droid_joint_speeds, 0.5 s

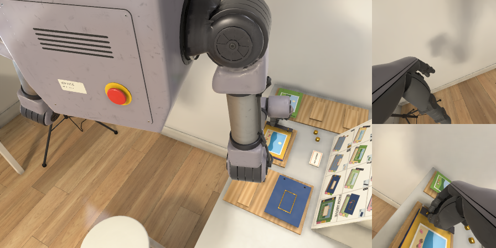R joints -6 9 86 -1 -42 16, 450 -351 783, 4 1 -100, 98 -20 4, 3, tips 15 39 123, 21 56 124, 5 59 125, -12 42 56, -28 39 51. L joints 0 21 100 19 -62 4, 487 386 893, 0 0 -100, -100 0 0, 96, tips 15 12 123, 26 -105 124, 5 -106 125, -16 -106 122, -40 -102 103. Torso joints 644. Base. Camera -388 -273 1619, 65 23 -73, 28 -96 -5

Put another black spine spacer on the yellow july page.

[0.01, 0.00, -0.02, 0.00, 0.01, 0.00, 1.00, 0.000, 0.000, 0.000, 0.000, 0.000, 0.000, 0.000, 0.000, 0.000, 0.000, 0.000, 0.000, 0.000, 0.000, 0.000, 0.00, 0.00, 0.00, 0.00, 0.00, 0.00, 0.00, 0.000, 0.000, 0.000, 0.000, 0.000, 0.000, 0.000, 0.000, 0.000, 0.000, 0.000, 0.000, 0.000, 0.000, 0.000, 0.000, 0.000, 0.000, 0.000]
